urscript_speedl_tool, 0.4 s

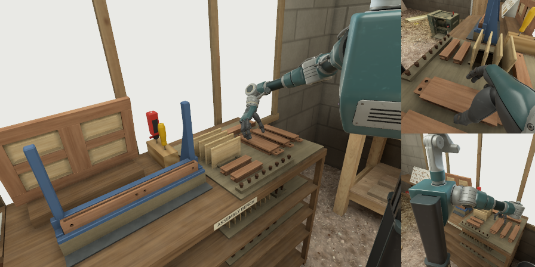R 229 499 1009, 30 86 -41, -81 0 -59, 84, tips 15 -3 124, 24 96 126, 6 96 125, -10 40 66, -21 39 59. Base. Camera 567, -3 43 90, 100 8 0

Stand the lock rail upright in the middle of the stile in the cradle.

speedl(in_tool([-0.014, 0.005, 0.038, 0.00, 0.00, 0.00]), a=5)
rq_move(33)
set_thumb([0.000, 0.000, 0.000])
set_index([0.000, 0.000, 0.000])
set_middle([0.000, 0.000, 0.000])
set_ring([0.000, 0.000, 0.000])
set_little([0.000, 0.000, 0.000])
set_base([0.000, 0.000, 0.000])
